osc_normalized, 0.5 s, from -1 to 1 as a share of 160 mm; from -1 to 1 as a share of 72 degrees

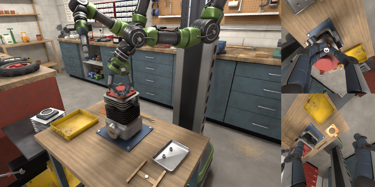R 535 -335 385, 0 0 -100, -59 -81 0, 126, tips 0 -75 146, 12 74 147, -12 74 147. L 590 -58 254, 0 0 -100, 79 -61 0, 3, tips 0 10 146, 12 -11 147, -12 -10 147. Base. Camera 1027 395 549, -71 -56 -44, -61 79 -4

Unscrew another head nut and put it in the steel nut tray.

[0.000, 0.000, 0.000, 0.000, 0.000, 0.000, -1.00, 0.000, 0.000, 0.000, 0.000, 0.000, 0.000, 0.000, 0.000, 0.000, -0.017, -0.008, -0.005, 0.016, -0.011, -0.548, 0.66, 0.000, 0.061, 0.003, 0.000, -0.052, 0.001, 0.000, -0.049, 0.000, 0.000, 0.000, 0.000]
